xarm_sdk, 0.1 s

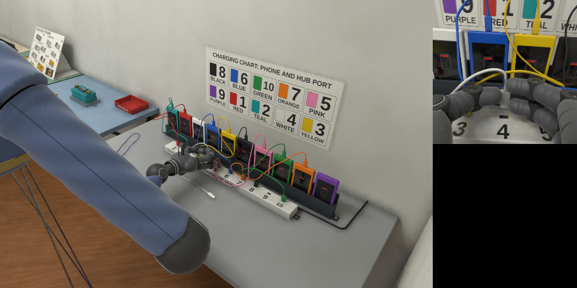R 748 -154 932, 98 10 -15, 10 -99 0, 6, tips 0 -15 159, 15 10 161, -15 15 161. Base. Camera 35 -951 1661, 58 61 -54, 73 -69 1
arm.set_servo_cartesian([747.6, -154.2, 931.9, -179.8, -81.3, 5.7])
arm.set_gripper_position(31)
arm.move_thumb(0.0, -15.3, 158.9)
arm.move_index(15.2, 10.2, 160.5)
arm.move_middle(-15.2, 15.5, 161.1)
base.move(0.0, 0.0, 0.0)

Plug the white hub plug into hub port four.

arm.set_servo_cartesian([747.5, -154.2, 931.9, -179.9, -81.3, 5.8])
arm.set_gripper_position(0)
arm.move_thumb(0.0, -5.1, 153.2)
arm.move_index(15.2, 2.3, 155.7)
arm.move_middle(-15.2, 4.4, 155.5)
